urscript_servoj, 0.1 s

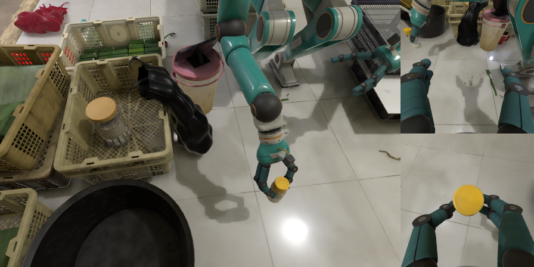R joints 52 11 6 89 11 -52 81, 653 -189 202, 63 17 -76, 26 -97 0, 34, tips 0 -25 144, 12 26 146, -12 26 146. L joints 29 54 -20 121 92 -47 15, 355 90 314, 0 -87 -50, -100 2 -3, 126, tips 0 75 145, 12 -74 147, -12 -74 147. Torso joints 43. Camera 825 -425 800, -53 5 -85, 11 99 -1
servoj([0.9049, 0.2000, 0.1005, 1.5471, 0.1981, -0.9074, 1.4109]) # right
rq_move(186) # right
set_thumb([0.000, -0.025, 0.144]) # right
set_index([0.012, 0.026, 0.146]) # right
set_middle([-0.012, 0.026, 0.146]) # right
servoj([0.5012, 0.9451, -0.3407, 2.1156, 1.5992, -0.8273, 0.2537]) # left
rq_move(0) # left
set_thumb([0.000, 0.075, 0.145]) # left
set_index([0.012, -0.074, 0.147]) # left
set_middle([-0.012, -0.074, 0.147]) # left
set_torso([0.043])

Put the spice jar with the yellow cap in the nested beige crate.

servoj([0.8696, 0.2612, 0.1531, 1.6678, 0.2599, -1.0077, 1.4162]) # right
rq_move(217) # right
set_thumb([0.000, 0.002, 0.133]) # right
set_index([0.012, 0.003, 0.138]) # right
set_middle([-0.012, 0.003, 0.139]) # right
servoj([0.5013, 0.9452, -0.3409, 2.1164, 1.5981, -0.8272, 0.2549]) # left
